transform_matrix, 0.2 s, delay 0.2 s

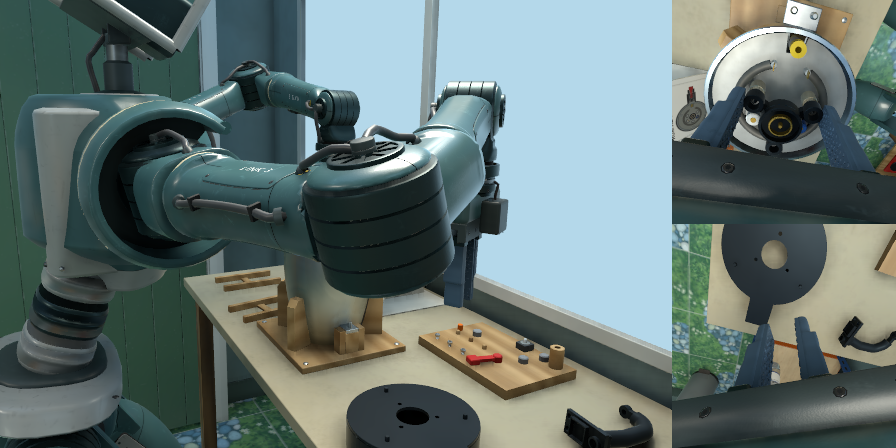R 349 -345 993, 0 0 -100, 87 50 0, 22. L 368 17 989, -2 1 -100, -100 0 2, 70. Base. Camera -63 -829 1207, 45 87 -21, 89 -46 1
right matrix: -0.497 0.868 -0.001 0.349 0.868 0.497 0.001 -0.345 0.001 -0.001 -1.000 0.993; gripper: 0.022
left matrix: 0.003 -1.000 -0.020 0.368 -1.000 -0.004 0.005 0.017 -0.005 0.020 -1.000 0.989; gripper: 0.070
base: 0.000 0.000 0.000

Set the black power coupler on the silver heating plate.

left matrix: 0.003 -1.000 -0.019 0.368 -1.000 -0.003 0.006 0.017 -0.006 0.019 -1.000 0.979; gripper: 0.065
